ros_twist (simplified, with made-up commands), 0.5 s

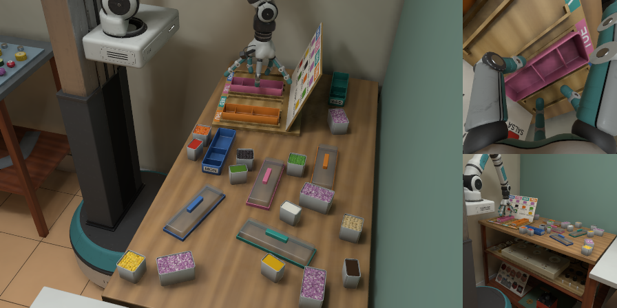R 481 171 78, -4 -2 -100, -18 98 -1, 83, tips 0 -49 147, 112 -36 129, 29 40 147, -29 40 146, -112 -37 129. Base. Camera 823 -1297 954, -22 74 -64, 95 30 2

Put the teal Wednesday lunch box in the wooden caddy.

twist: {linear: {x: 0.061, y: 0.007, z: 0.198}, angular: {x: -0.01, y: -0.02, z: 0.80}}
gripper: {position: 0.083}
thumb: {thumb_x: 0.000, thumb_y: 0.000, thumb_z: 0.000}
index: {index_x: 0.000, index_y: 0.000, index_z: 0.000}
middle: {middle_x: 0.000, middle_y: 0.000, middle_z: 0.000}
ring: {ring_x: 0.000, ring_y: 0.000, ring_z: 0.000}
little: {little_x: 0.000, little_y: 0.000, little_z: 0.000}
cmd_vel: {linear: {x: 0.000, y: 0.000}, angular: {z: 0.000}}
